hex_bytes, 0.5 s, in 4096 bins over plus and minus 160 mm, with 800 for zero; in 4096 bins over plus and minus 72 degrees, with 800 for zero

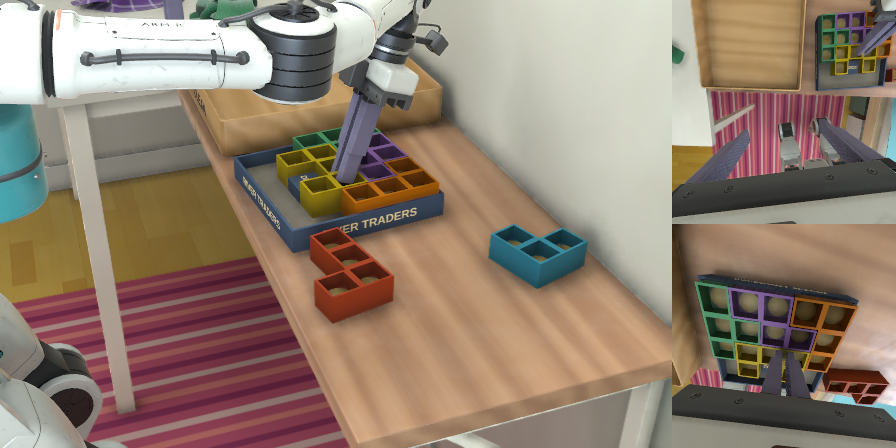R 8 588 1079, -30 94 -14, 42 0 -91, 7. L -254 399 1234, 0 100 0, 49 0 -87, 128. Camera 637, 0 53 85, 100 1 0

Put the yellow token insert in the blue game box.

80A803818800800800D5D800800800800800800000
